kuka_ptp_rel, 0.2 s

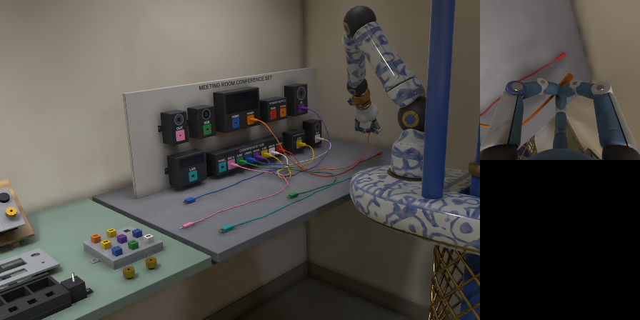R joints -3 33 -43 117 -31 13 139, 428 -367 124, 10 -61 -79, -79 -53 30, 1, tips 0 -9 133, 5 3 129, -8 7 133. Torso joints 513. Base. Camera -556 1262 526, 71 -65 -26, -69 -73 -5

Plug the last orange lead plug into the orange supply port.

PTP_REL {A1 -2.37, A2 -2.52, A3 0.56, A4 1.23, A5 -2.44, A6 -2.41, A7 -3.31}
GRIP(0.0)
SET_thumb({thumb_x 0.0, thumb_y -2.4, thumb_z 3.0})
SET_index({index_x 3.0, index_y 2.5, index_z 4.0})
SET_middle({middle_x -3.0, middle_y 2.0, middle_z 4.5})
